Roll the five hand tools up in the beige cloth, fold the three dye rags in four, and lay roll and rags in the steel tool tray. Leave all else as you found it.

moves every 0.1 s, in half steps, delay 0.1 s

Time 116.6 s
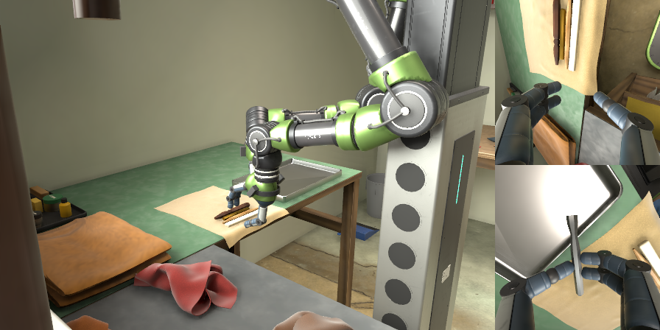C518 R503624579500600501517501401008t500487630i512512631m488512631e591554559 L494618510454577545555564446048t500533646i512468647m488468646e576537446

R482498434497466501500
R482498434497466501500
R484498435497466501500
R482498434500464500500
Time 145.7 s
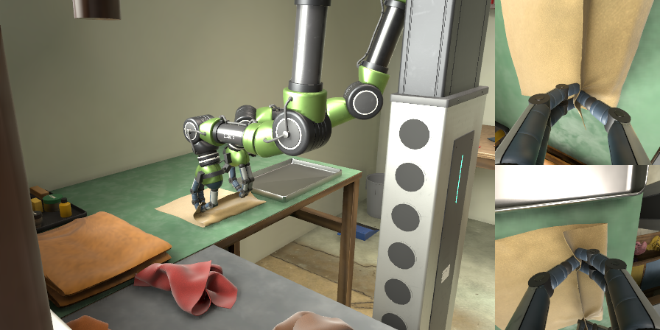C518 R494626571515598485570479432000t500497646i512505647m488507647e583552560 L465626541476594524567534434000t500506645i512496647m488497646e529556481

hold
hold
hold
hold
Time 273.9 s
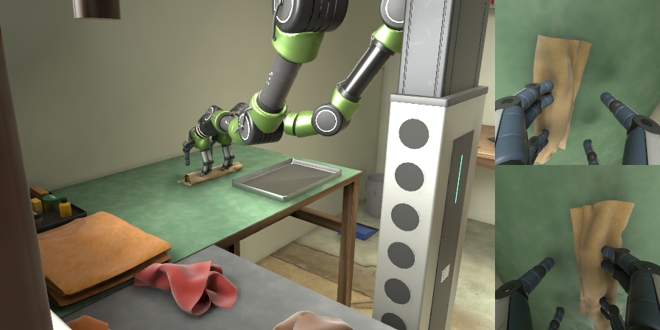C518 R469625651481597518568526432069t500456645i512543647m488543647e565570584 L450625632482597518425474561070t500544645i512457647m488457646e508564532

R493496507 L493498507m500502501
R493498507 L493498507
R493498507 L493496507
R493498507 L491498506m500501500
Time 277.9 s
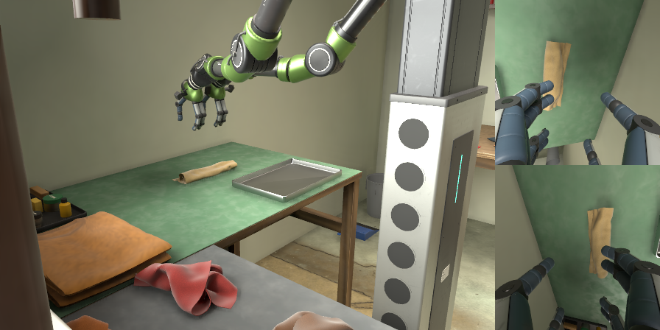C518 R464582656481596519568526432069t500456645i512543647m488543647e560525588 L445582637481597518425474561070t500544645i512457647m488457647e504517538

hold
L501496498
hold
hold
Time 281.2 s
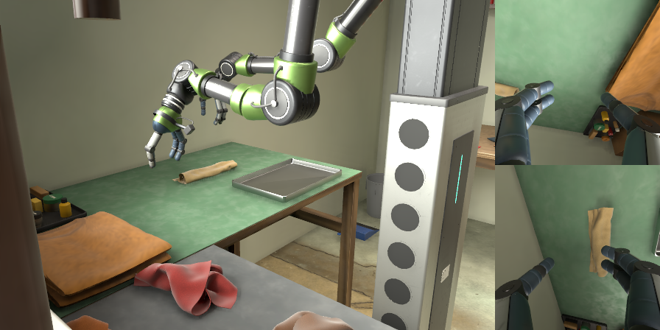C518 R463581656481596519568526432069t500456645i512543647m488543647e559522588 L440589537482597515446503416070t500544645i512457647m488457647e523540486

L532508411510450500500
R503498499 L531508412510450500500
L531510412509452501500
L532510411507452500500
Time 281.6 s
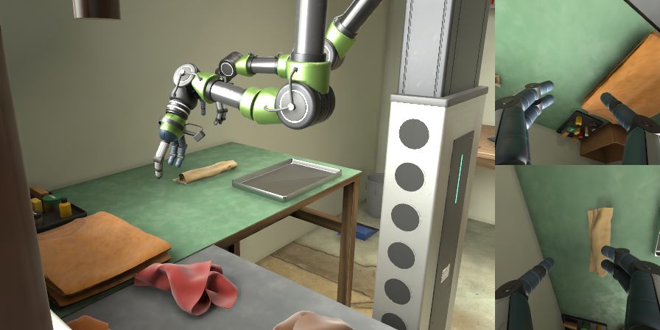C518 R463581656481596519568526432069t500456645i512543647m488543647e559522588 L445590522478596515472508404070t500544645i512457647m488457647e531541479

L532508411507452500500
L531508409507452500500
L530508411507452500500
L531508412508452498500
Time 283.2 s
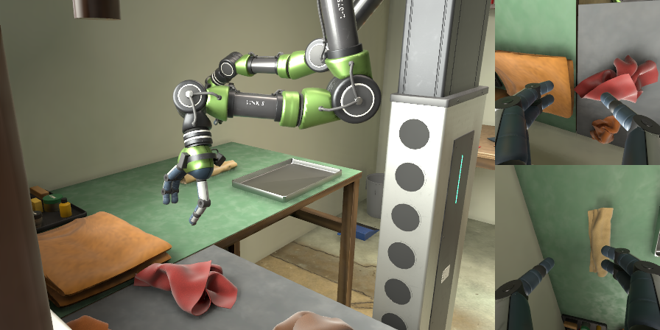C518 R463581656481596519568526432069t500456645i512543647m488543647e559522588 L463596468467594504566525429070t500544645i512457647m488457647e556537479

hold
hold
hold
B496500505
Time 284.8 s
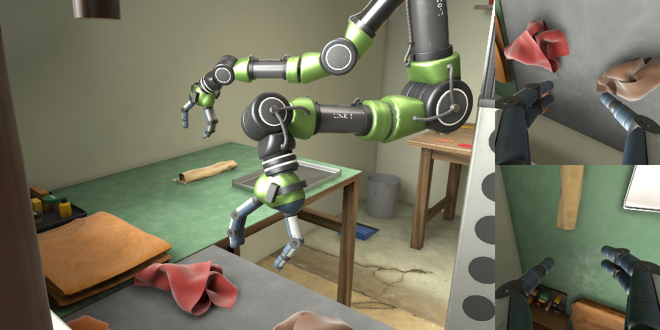C518 R455582603477597513583526451069t500456645i512543647m488543647e565521562 L503596420468595494583525450070t500544645i512457647m488457647e590537456

hold
hold
hold
hold
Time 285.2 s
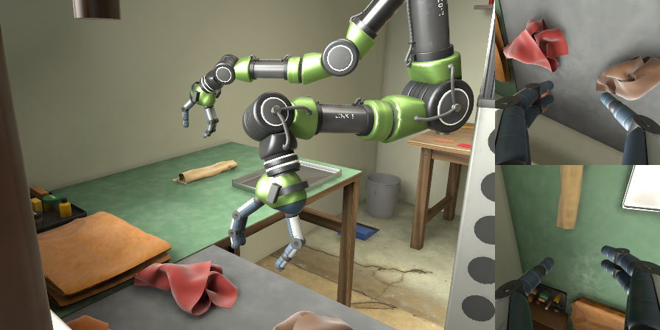C518 R456581602477596513583527452069t500456645i512543647m488543647e566522562 L504596419467594495583526450070t500544645i512457647m488457647e590537456

hold
hold
hold
hold
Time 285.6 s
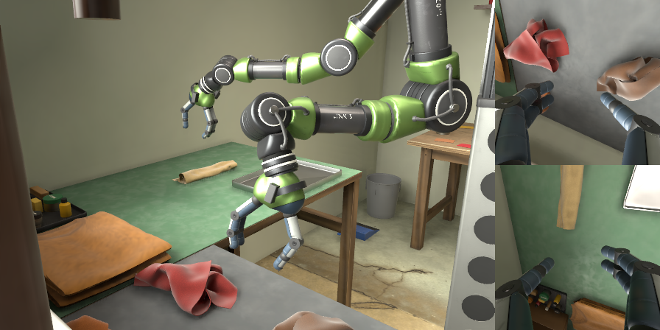C518 R455582602477597513583526451069t500456645i512543647m488543647e566521562 L503596420468595494583525450070t500544645i512457647m488457647e590537456

L499500504502496501500t500494500i500506500m500506500
L494502513503490502500t500488500i500512500m500512500
L483504525507480505500t500488500i500512500m500512500
L475506536511470505500t500497500i500502500m500502500
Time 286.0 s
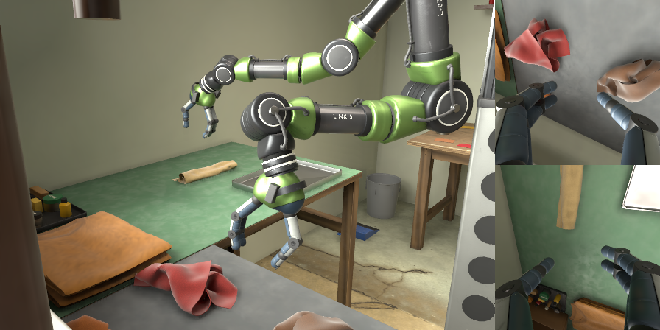C518 R456581602477596513583526452069t500456645i512543647m488543647e566522562 L503596421467594494584526453055t500536645i512464647m488464647e590537455

L468508546514464507500t500493499i500505499m500505499
L468510551516460509500t500498500i500502500m500502500
L467512552516458509500t500494499i500505499m500506499
L464510553516456509500t500499500i500501500m500501500
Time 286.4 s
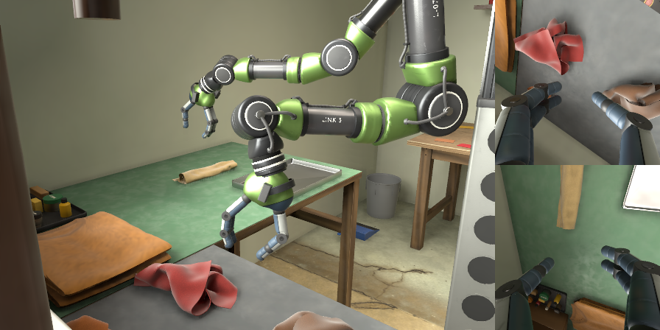C518 R456581602477596513583526452069t500456645i512543647m488543647e566522562 L498598428464593494591533473044t500530645i512469646m488469647e587538453

L464512553516456509500t500501500
L464512553516456509500
L465512554518456510500
L469514556515458510500
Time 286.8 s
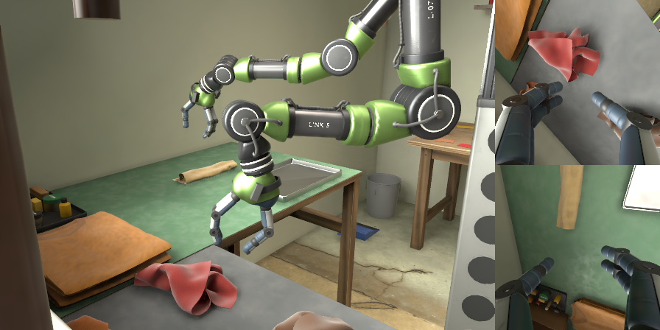C518 R456581602477596513583526452069t500456645i512543647m488543647e566522562 L491600437462592492592538500043t500530645i512470646m488470647e583539451

L476518556509460516500
L484524559501462520500
L492528560495462525500
L496530563494462527500
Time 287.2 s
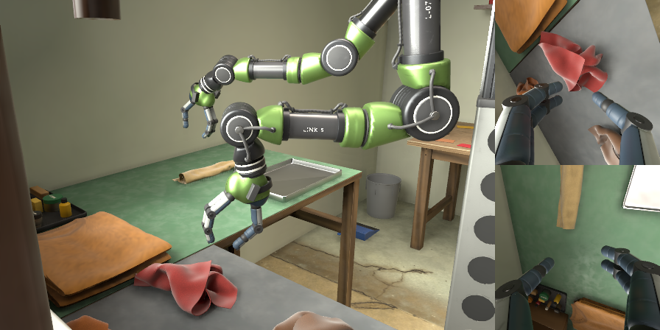C518 R456581602477596513583526452069t500456645i512543647m488543647e566522562 L487603446456589486586546522043t500531645i512470646m488470647e582539449

L497532561491462528500
L496534558491464528500
L496534548491466528500
L497534537489470526500
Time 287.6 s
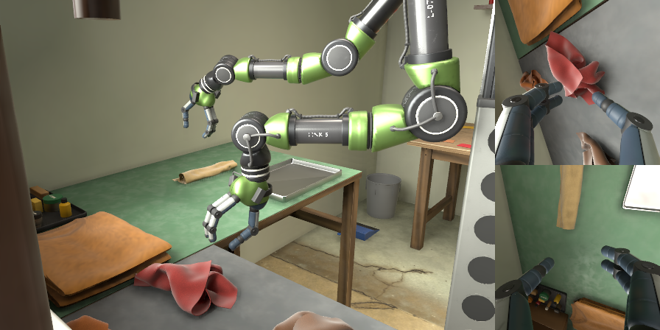C518 R456581602477596513583526452069t500456645i512543647m488543647e566522562 L485609456448580470571560536043t500531645i512470646m488470647e584539445

L498528520490478522500
L499520509491486516500
L501510503496492509500
hold
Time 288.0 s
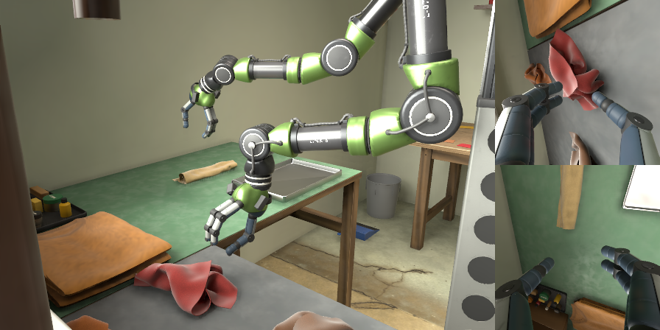C518 R456581602477596513583526452069t500456645i512543647m488543647e566522562 L484613459443571459559570541043t500531645i512470646m488470647e583539442

hold
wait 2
L499502497t500492500i500508500m500508500
L498504496t500499500i500501500m500501500
L493508493499498502500t500494499i500504499m500505499
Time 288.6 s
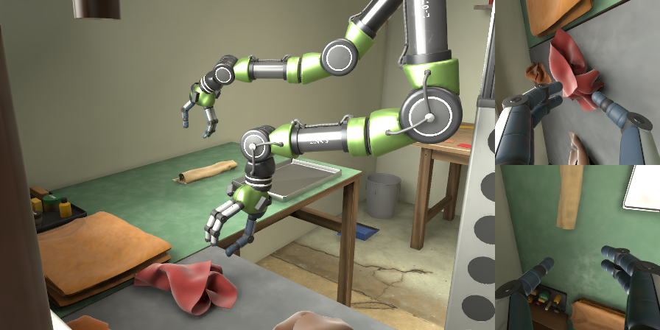C518 R456581602477596513583526452069t500456645i512543647m488543647e566522562 L484614459443571458557571541041t500529645i512471646m488472647e583539442

L490512490t500496500i500504500m500505500
L486516488498498503500m500505500
L486516488498498503500t500497501m500504501
L485516487498496503500t500497500i500504500m500503500
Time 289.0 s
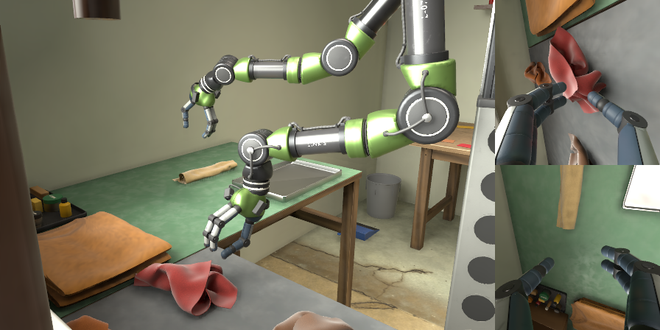C518 R456581602477596513583526452069t500456645i512543647m488543647e566522562 L483616458443570457556572541029t500523645i512476646m488477646e581539443

L485516487t500499500i500501500
L483516486501496503500t500493498i500506499m500506498
L483514486t500499500i500501500m500501500
L484512484t500494498i500504499m500505499
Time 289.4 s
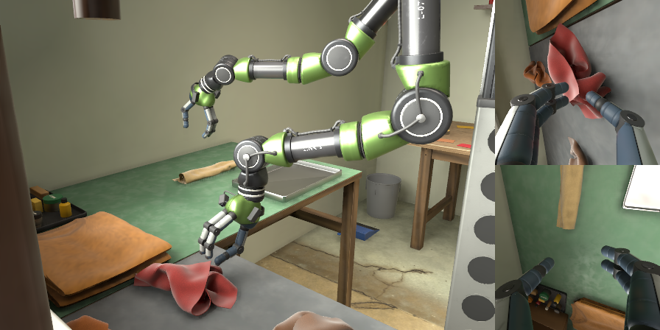C518 R456581602477596513583526452069t500456645i512543647m488543647e566522562 L480619456442569456555573542023t500520645i512479646m488481646e579540444

L484510484499500502500t500502501i500500501m500498501
L487506487
L492504490
L496502495m500499500
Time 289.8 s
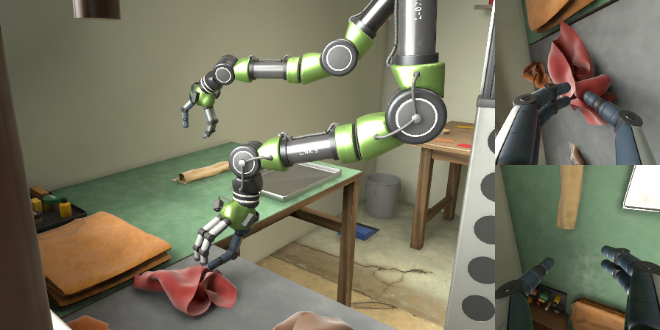C518 R456581602477596513583526452069t500456645i512543647m488543647e566522562 L477621453442568455554573542020t500519645i512481646m488482646e577540445

hold
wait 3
Lt500499500i500502500m500501500
Lt500496500i500505500m500505500
Li500505500
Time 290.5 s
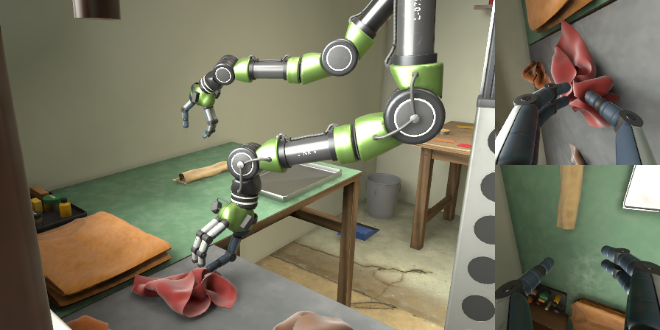C518 R456581602477596513583526452069t500456645i512543647m488543647e566522562 L476621453442568455554573542021t500519645i512482647m488482646e576540446

Lt500496500i500505500m500505500
Lt500496500i500505500m500505500
Lt500496500i500505500m500505500
Lt500496500i500506500m500505500
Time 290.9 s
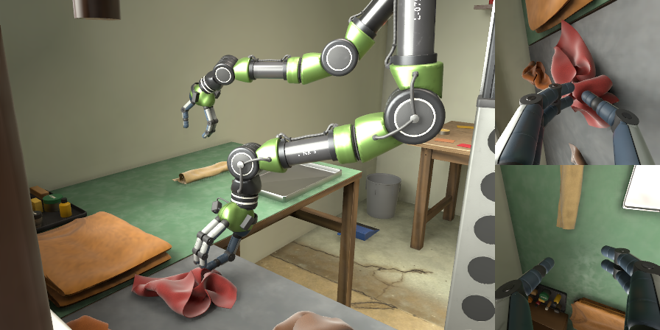C518 R456581602477596513583526452069t500456645i512543647m488543647e566522562 L476621453442568455554573542009t500514645i512488647m488488647e576540446

Lt500496500i500506500m500505500
Lt500496500i500506500m500505500
Lt500496500i500506500m500505500
Lt500496500i500506500m500505500
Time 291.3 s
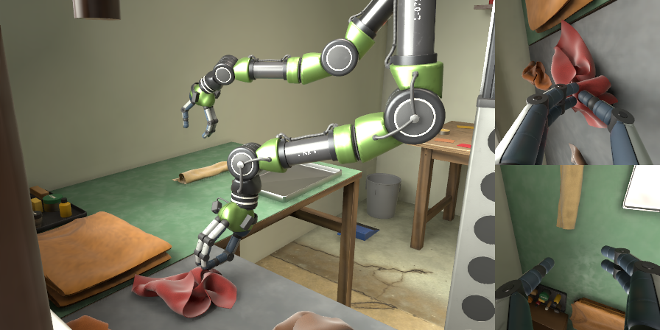C518 R456581602477596513583526452069t500456645i512543647m488543647e566522562 L476621453442568455554573542000t500510645i512494647m488493647e576540446

Lt500496500m500505500
Lt500495500m500505500
Lt500495500
Li500503499m500502499
Lt500492496i500507496m500507496
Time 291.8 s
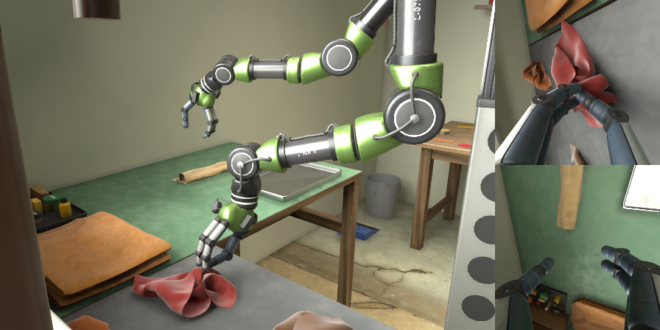C518 R456581602477596513583526452069t500456645i512543647m488543647e566522562 L476621453442568455554573542000t500506647i512497648m488497648e576540446

Lt500487493i500512494m500512494
Lt500484491i500514493m500514493
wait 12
L504492501t500487493i500511494m500511494
L509484504t500499497i500499498m500499498
L516470509t500517500i500482500m500485500
L522462510501502498500t500523500i500477500m500472500
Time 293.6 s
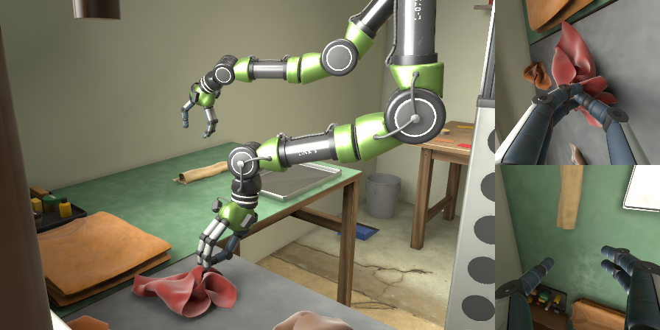C518 R456581602477596513583526452069t500456645i512543647m488543647e566522562 L476620453442568455554573542000t500504645i512499647m488498646e577540445

L522464503503510492500t500520502i500481501
L517470492504522483500t500515501i500483500
L514480483507530476500
L509484480509536472500m500497500
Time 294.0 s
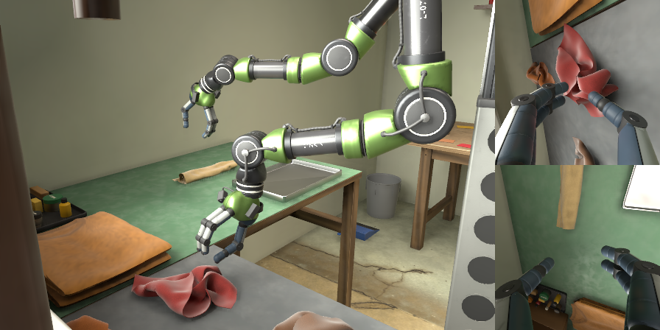C518 R456581602477596513583526452069t500456645i512543647m488543647e566522562 L480615454443571459558571540034t500526646i512477647m488473646e581539444

L508488478510538471500
L508488478509538472500
L509488477508538471500
L510488475508536471500
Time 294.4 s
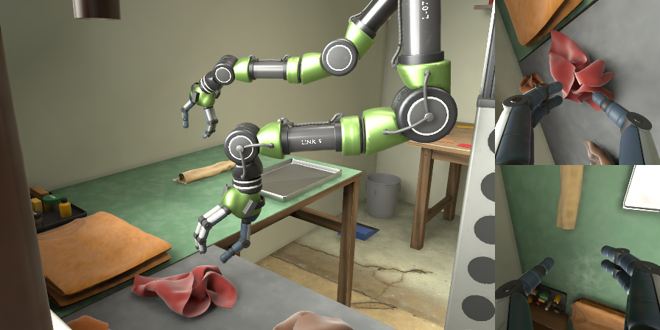C518 R456581602477596513583526452069t500456645i512543647m488543647e566522562 L481613451448581475576558529044t500531646i512470646m488470646e580540447

L507488476508536471500
L507490476509536470500
L507490476509538470500
L507490476508538471500
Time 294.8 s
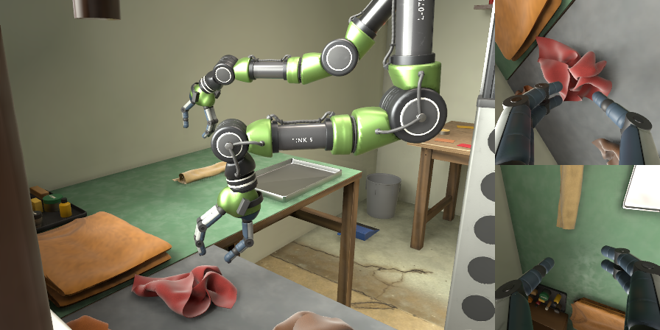C518 R456581602477596513583526452069t500456645i512543647m488543647e566522562 L482611447458590489589543513044t500531646i512470646m488470646e575540449

L508494478506538473500
L508496478504540476500
L508502481499542480500
L510506482496544485500
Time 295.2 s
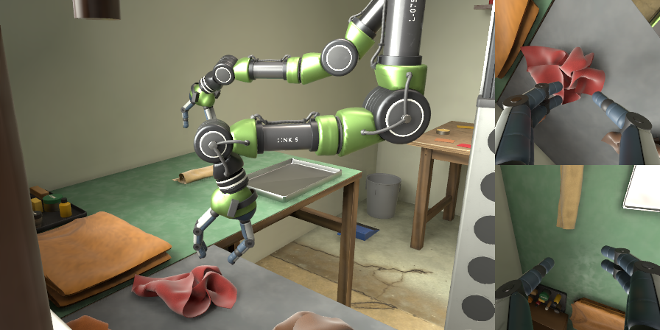C518 R456581602477596513583526452069t500456645i512543647m488543647e566522562 L483611444472596501596528494044t500531646i512470646m488470646e568541449

L509510484494546488500
L507512486494546488500
L509512487492546490500
L509512484492546490500
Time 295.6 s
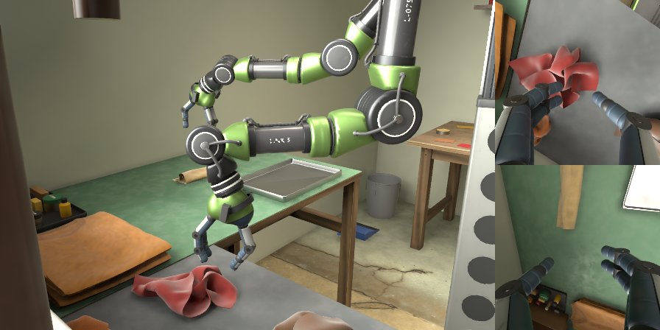C518 R456581602477596513583526452069t500456645i512543647m488543647e566522562 L485612441480598505593520469044t500531646i512470646m488470646e565541449

L509512484492546490500
L509512484492546490500
L509512487492548490500
L510512485492548490500
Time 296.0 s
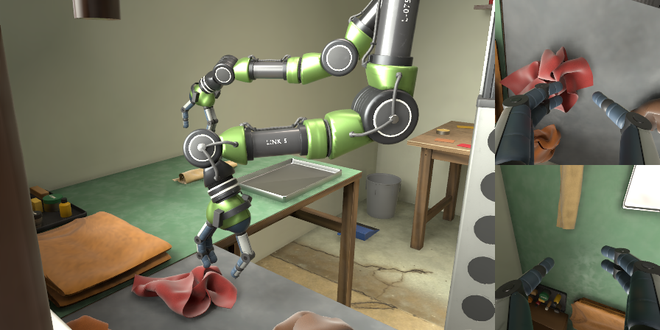C518 R456581602477596513583526452069t500456645i512543647m488543647e566522562 L486614438488599505582513445044t500531646i512470646m488470646e563541449

L510512485492548490500
L510512485492546490500
L509512487492544490500
L509512487493542493500
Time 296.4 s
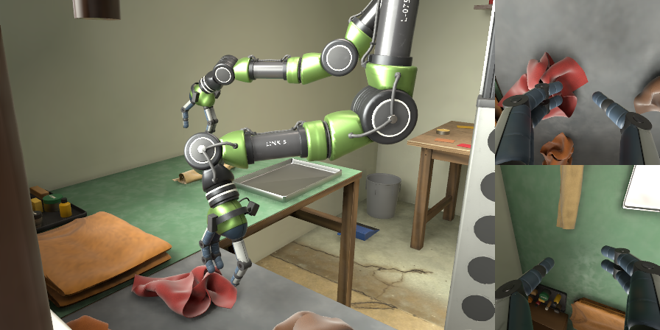C518 R456581602477596513583526452069t500456645i512543647m488543647e566522562 L487617436495600503565506424044t500531646i512470646m488470646e563541449

L507508490495534494500
L507506493496524495500
hold
L503500499498506499500
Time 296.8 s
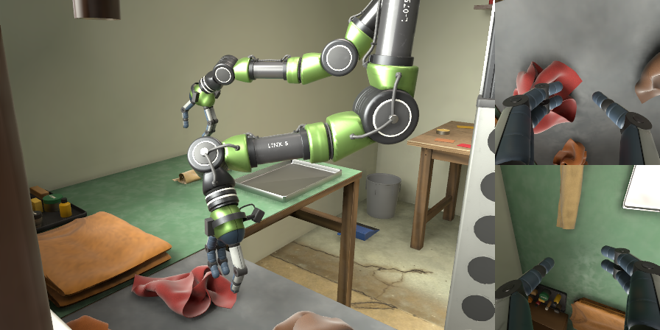C518 R456581602477596513583526452069t500456645i512543647m488543647e566522562 L488618434500600501548501412044t500531646i512470646m488470646e564541449

hold
hold
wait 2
L501502498t500497500i500504500m500503500
L501506498t500496499i500503500
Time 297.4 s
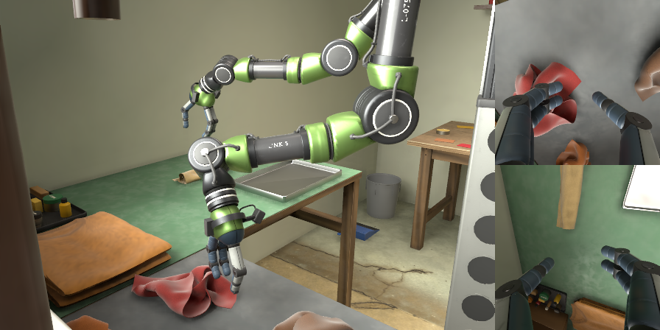C518 R456581602477596513583526452069t500456645i512543647m488543647e566522562 L489619434501600500545500411044t500531646i512470646m488470646e564541449

L501514498500498500500t500497500
L503520499499496502500t500495499i500503500m500503500
L503528499499494502500t500491498i500507499m500507499
L503532499t500501500i500501500m500500501
